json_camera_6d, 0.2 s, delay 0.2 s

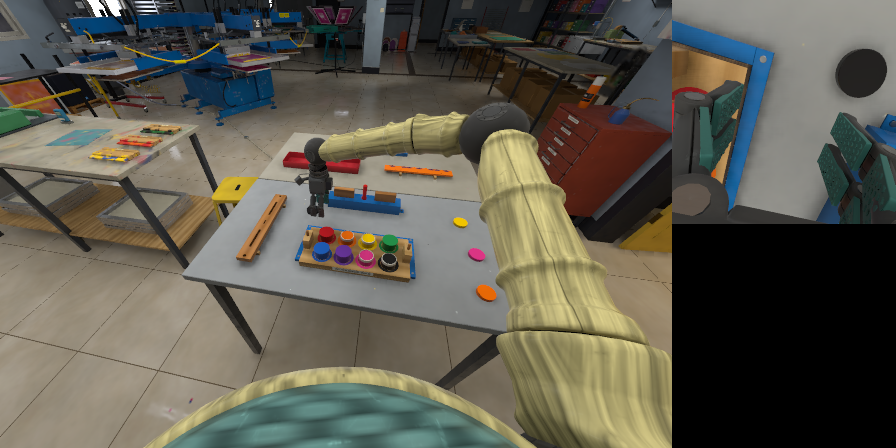R -63 -69 920, -1 73 68, 18 -67 72, 76. Base. Head -4 43. Camera 679, 0 -73 -69
{"arm": {"position": [-0.063, -0.069, 0.920], "rotation": [-0.983, -0.130, 0.128, 0.182, -0.671, 0.719], "gripper": 0.076}, "base": [0.000, 0.000, 0.000], "head": [-0.078, 0.758]}

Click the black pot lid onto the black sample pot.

{"arm": {"position": [-0.097, -0.098, 0.997], "rotation": [-0.983, -0.131, 0.127, 0.182, -0.679, 0.711], "gripper": 0.076}, "base": [0.000, 0.000, 0.000], "head": [-0.076, 0.758]}
